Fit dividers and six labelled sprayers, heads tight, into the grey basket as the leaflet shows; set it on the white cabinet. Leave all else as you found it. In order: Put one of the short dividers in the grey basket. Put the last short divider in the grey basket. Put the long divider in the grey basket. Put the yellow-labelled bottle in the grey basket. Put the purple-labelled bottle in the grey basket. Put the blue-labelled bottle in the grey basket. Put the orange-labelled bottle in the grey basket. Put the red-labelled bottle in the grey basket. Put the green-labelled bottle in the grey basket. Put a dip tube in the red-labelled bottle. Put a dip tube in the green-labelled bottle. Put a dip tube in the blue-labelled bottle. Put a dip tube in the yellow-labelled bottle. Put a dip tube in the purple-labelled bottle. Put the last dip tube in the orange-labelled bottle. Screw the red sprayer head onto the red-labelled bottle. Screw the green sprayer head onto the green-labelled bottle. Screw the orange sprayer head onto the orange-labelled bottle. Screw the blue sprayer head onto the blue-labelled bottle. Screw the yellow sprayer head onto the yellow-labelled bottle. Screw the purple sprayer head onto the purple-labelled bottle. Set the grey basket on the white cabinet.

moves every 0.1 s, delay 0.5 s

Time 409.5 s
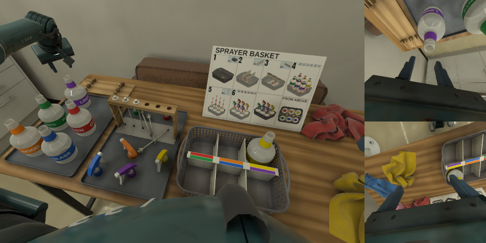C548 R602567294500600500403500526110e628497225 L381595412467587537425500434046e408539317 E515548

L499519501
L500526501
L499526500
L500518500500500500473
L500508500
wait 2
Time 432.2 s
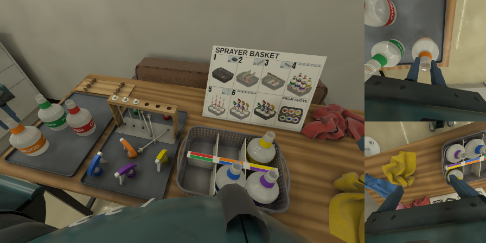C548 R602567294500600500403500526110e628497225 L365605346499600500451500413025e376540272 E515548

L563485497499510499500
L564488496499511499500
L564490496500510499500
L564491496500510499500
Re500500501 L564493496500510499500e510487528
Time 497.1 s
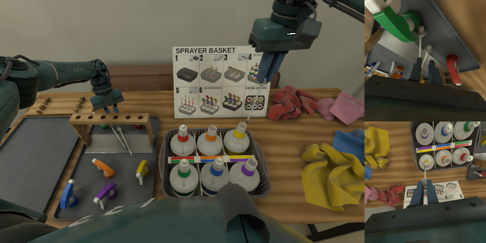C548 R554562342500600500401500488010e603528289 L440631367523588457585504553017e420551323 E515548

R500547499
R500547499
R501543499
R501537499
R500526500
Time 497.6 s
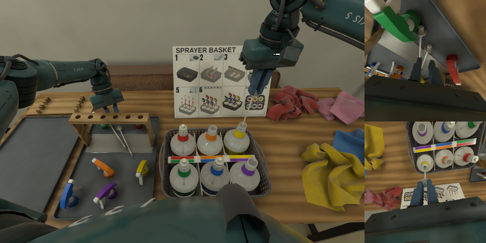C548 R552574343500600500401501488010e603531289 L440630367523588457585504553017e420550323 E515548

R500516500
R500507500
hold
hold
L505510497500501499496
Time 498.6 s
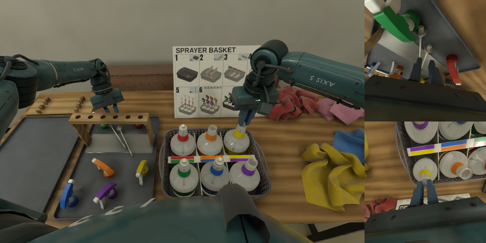C548 R552602343500600500401501488010e605545288 L440631367523588458585503553017e420551323 E515548

L502506497
L501502499
hold
R500501500 L500500501
L498493504
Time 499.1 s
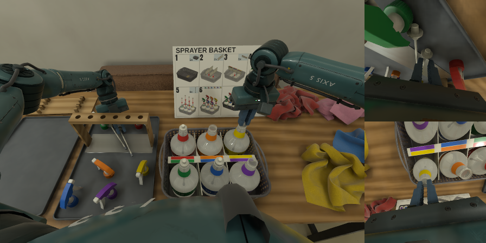C548 R552602343500600500401500488010e605545288 L444640363523587457585503552013e420554322 E515548

L496485508
L493478513502500501500
L491476516505500503500
L489475518507500504500
L488474519508500505500
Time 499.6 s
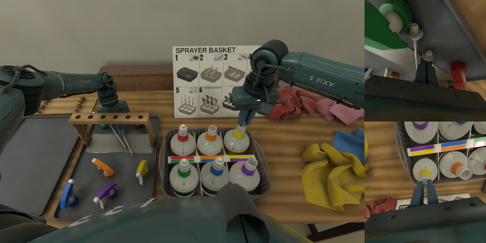C548 R552602343500600500401500488010e605545288 L444641363523587457585503552003e420555322 E515548

L487473521508500505500e496478499
L486472522509500505500
L486471524509500506500
L485470525508500506500
L485469525508500505500
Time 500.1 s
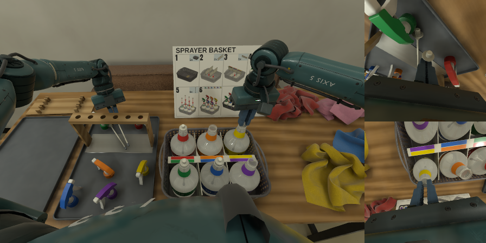C548 R552602343500600500401500488010e605545288 L440629371519591464585503552003e418546322 E515548

L487470522508500505500
L496468513505503504500
L506467504503507503500
L517468498504514504500
L523471496506521505500
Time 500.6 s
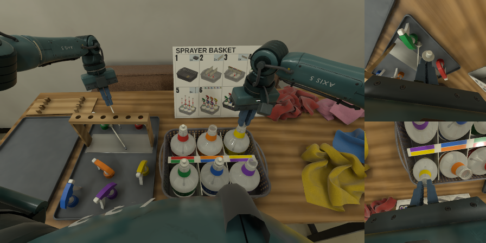C548 R552602343500600500401500488010e605545288 L433614382510597478585503553002e417538323 E515548

L524477496506524506500
L524482496507525506500e494488494
L524485496508525505500e493490494
L525486496508525503500
L526488495509525502500
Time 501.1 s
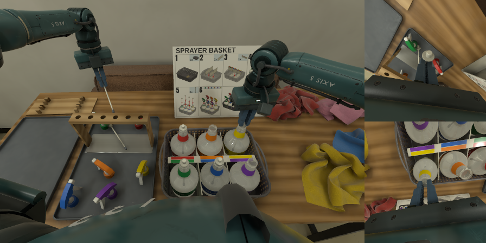C548 R552602343500600500401500488010e605545288 L433597388501599488590505543003e416529322 E515548

L526489494509525502500
L526489493509524501500
L527490492509524500500
L528491491509524500500
L528491491509525499500
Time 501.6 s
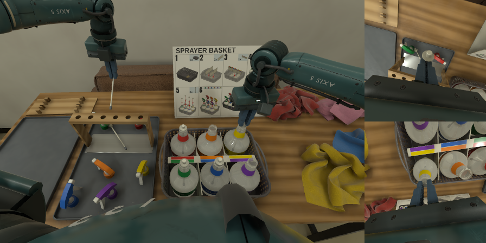C548 R552602343500600500401500488010e605545288 L447586385489599508599512495002e412520318 E515548

L528491490509525498500
L528492488509524497500e490498492
L528492486509524496500e490499492
L528492486508525495500e488503492
L527493485508525494500e489506493
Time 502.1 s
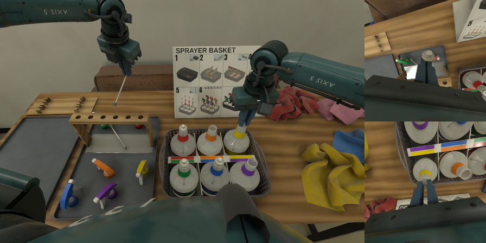C548 R552602343500600500401500488010e605545288 L462580381495595530586519453002e408517314 E515548

R500501500500500500514 L527493483507524494500e489506493
L527493482507524493500e491507494
R500498500 L527493481506525492500
R500486500 L526493479505525492500
R498472500501498499500 L525494478505525492500
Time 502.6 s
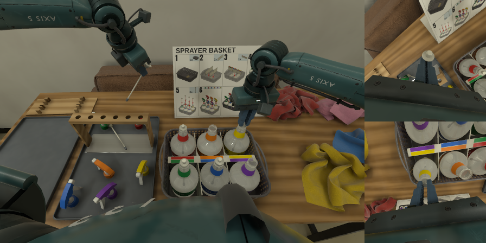C548 R552602343500600500401500488010e605545288 L477576374519589542558525422002e402518310 E515548

R493463496504491497500 L524494477504525491500
R486459492507484495500 L523493476503525491500
R480461489509480495500 L523493474503525490500
R477466487510479495500 L522494473502525490500
R475470485511479496500 L520494473501525490500
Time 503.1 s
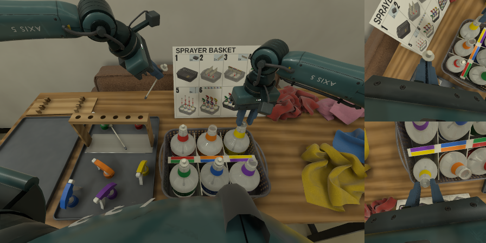C548 R552600342500600500401500488024e605544288 L490572364546580538525529408002e399522307 E515548

R474470485511479497500 L520494471500525491500
R474470486511479498500 L522494465499524491500
R473470486511478499500 L524494461499523491500e510508510
R472470485511479500500 L520496465499516494500
R471470484512479500500 L514498473499508497500
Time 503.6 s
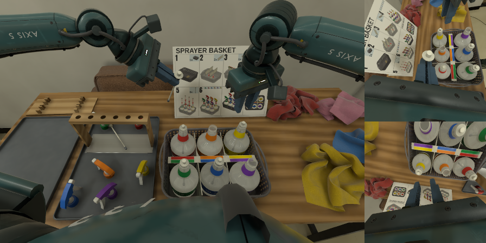C548 R544580338506599515408511462024e604533289 L503569351572568515487534407002e397528307 E515548

R471470484511479501500 L507499485
R471470484510481502500
R475475486507487502500
R481481488504493501500
R489490493
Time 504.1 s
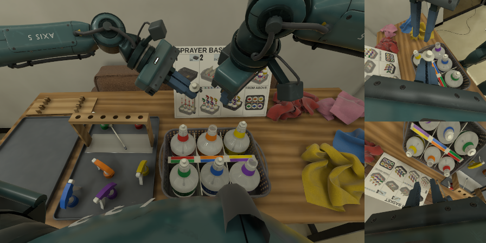C548 R528561329497592539433528431024e602522289 L515566331581556481455538419002e401533312 E515548

hold
hold
R501500501
R500502502
R497510506
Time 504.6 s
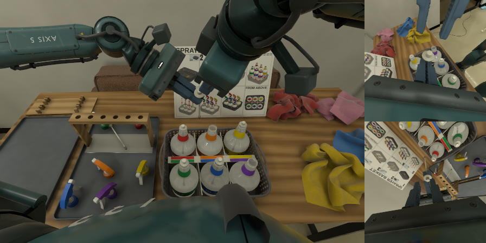C548 R516549322484585550451537421024e598517289 L516565329581555480455538419002e401533312 E515548

R494518511
R494520512
R496517510500499500500
R499509505
hold
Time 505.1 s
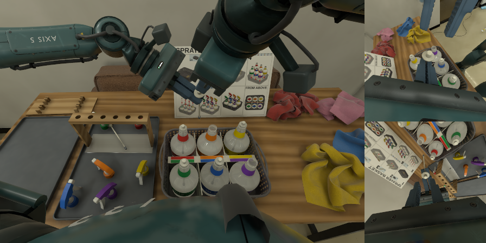C548 R515549322484585550451537421024e597518290 L516565329581555480455538419002e401533312 E515548

R500500500
R500500500500500500483
hold
R500500500
hold
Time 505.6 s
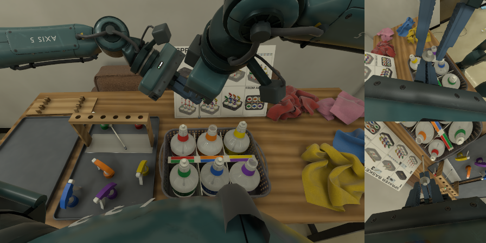C548 R513556326484585549452537420024e596521291 L516565329581555480455538419002e401533312 E515548

hold
hold
hold
hold
hold
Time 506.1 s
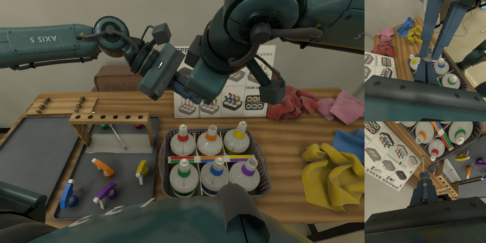C548 R513557326484585549452537420010e596522292 L516565329581555480455538419003e401533312 E515548

hold
hold
R500498500
hold
hold
hold
L500500500
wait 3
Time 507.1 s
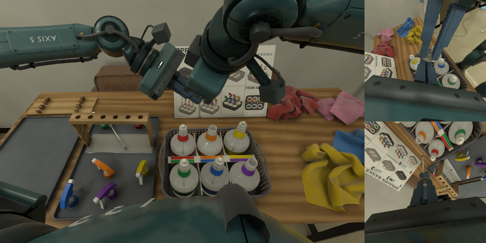C548 R513556326484586549452536420010e596522292 L516565329581555480455538419003e401533312 E515548

L500501500500500500517
hold
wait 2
L497497501
L489492503
L481488505
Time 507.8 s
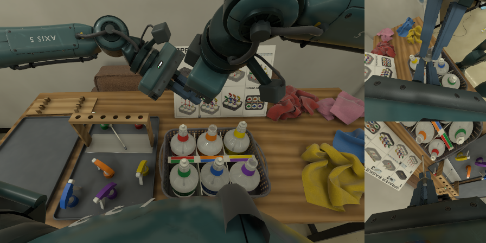C548 R513556326484585549452537420010e596521292 L516565329581555480455538419011e401533312 E515548

L477485506
L476488507500499501497
L477499510501497502500
R504498498499502500500 L477512514501492503500
R514494495497504501500 L473521520502483507500
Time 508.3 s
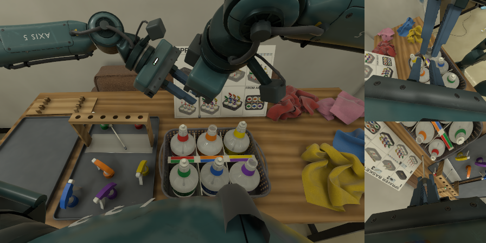C548 R513556326484585549452537420010e596521292 L512562330581555480455538419020e398533309 E515548

R525492490495508502500 L470524523503475510500
R535496486491514504500 L472521521503471512500
R541500484489518505500 L474520519501469513500
R544503483488520506500 L474519519500469513500e495495492
R543505482488520508500 L473519519498469513500e500494499
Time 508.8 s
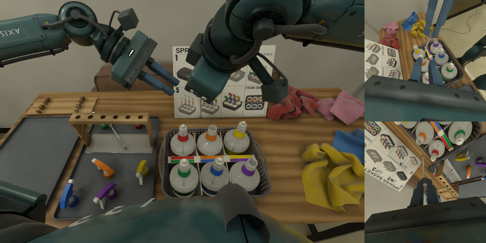C548 R516555325484586548449535421010e598521290 L498564337580560492464537414017e390534301 E515548

R542506483489520509500 L472519518497469512500e502495503
R538508485491517508500 L472519517496469512500
R531512488493512506500 L472519516494469512500
R521513492496508503500 L471519515493469511500
R510507496498503501500 L471519514492469510500
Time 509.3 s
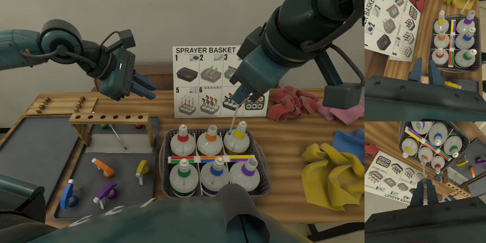C548 R537555317488593535423514437010e614524279 L483576348556576533508534406017e386532294 E515548

L471519512491469509500
R500500500500500500500 L472519512490469508500e515493517
R500500501 L473518511490469507500
L473517510489469506500
L474519509488469504500
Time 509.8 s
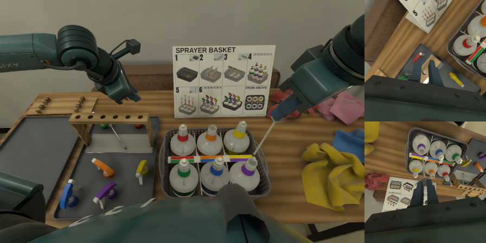C548 R551560311486595528411500453010e625529268 L469585355519588544548531418017e389530299 E515548

L475519509488469503500
L477519508488469502500
L478519507488469500500
L479520507489470498500
L481521507489470497500
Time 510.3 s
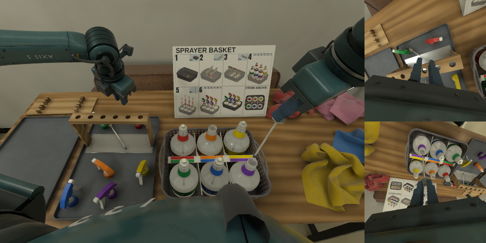C548 R552560311485595527412500453010e626530267 L453596362483596523586526456017e399529310 E515548

L483522507489470496500
R500500500 L484523507489470495500
L485526507490469494500
L487531508491470493500
L488534507493474493500
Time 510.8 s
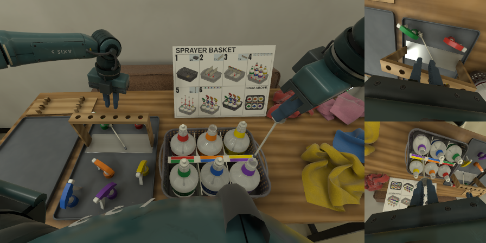C548 R552560311486595527412500453010e626530267 L442606366480598493598520501017e404533314 E515548

L492534506496482495500
L495527503499491497500
L498514501
hold
L500500501
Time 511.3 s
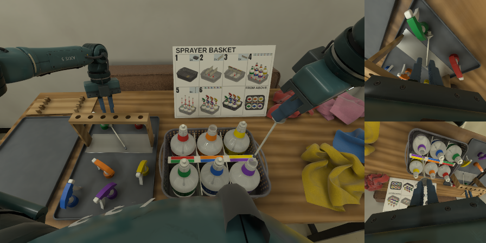C548 R552560311486595527412500453010e626530267 L435620369503594467585515551017e410543319 E515548

hold
hold
hold
hold
hold
R500501500
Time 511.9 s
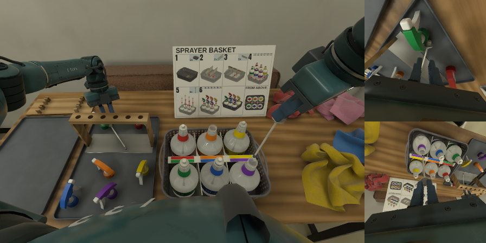C548 R552560311485595527412500453010e626530267 L433630371511593466579512560017e414551320 E515548

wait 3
R501508498
R502518496
R502524497
R500527499
R499534501
R499542501
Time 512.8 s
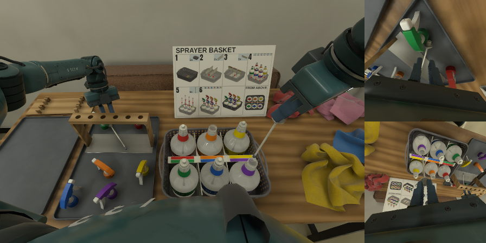C548 R552560311485595528412500453010e626531267 L433630371511593466579512560017e414551320 E515548

R499546501
R499547501
R499542501e500517497
R499535501
R499524501
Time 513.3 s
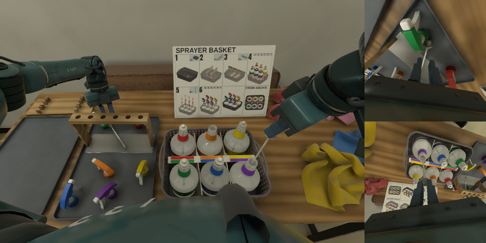C548 R552576311486595527411500453010e628540265 L433630371511593466579512560017e414551320 E515548

R500515500
R500507500
hold
hold
hold
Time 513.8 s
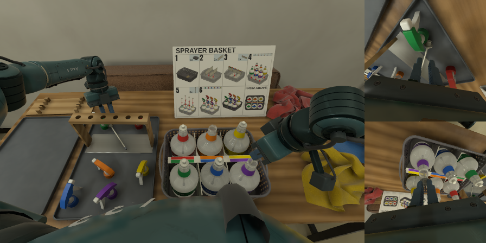C548 R551597311486595528411500454010e628548264 L433630371511593466579512560017e414551320 E515548

L502509496499499498496
L504519491498499497500
L504522490
L504519492500500498500
L503515494
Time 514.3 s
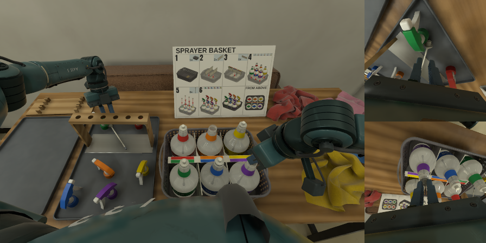C548 R551601312486595528411500454010e627550264 L433630371511593466579512560017e414551320 E515548

L501512495500500500487
L501507497
hold
hold
L501502500
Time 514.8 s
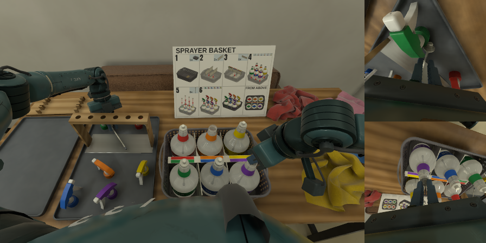C548 R551601312486595528411500454010e627550264 L435639367515592465579510561013e415555319 E515548

L505499505
L509495512
L507488516502500501500
L501483518505500504500
L493480518507500506500
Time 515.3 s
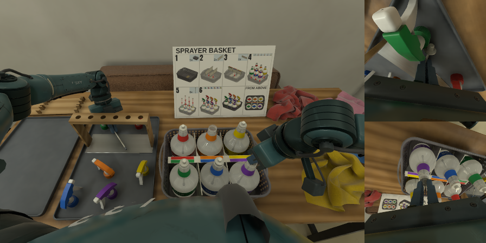C548 R551601312486595528411500454010e627550264 L435641366515592465578511561003e415556319 E515548

L489479518508500506500e494480501
L485476520510500507500
L485474520511500508500
L485473519511500509500
L487472518510501508500
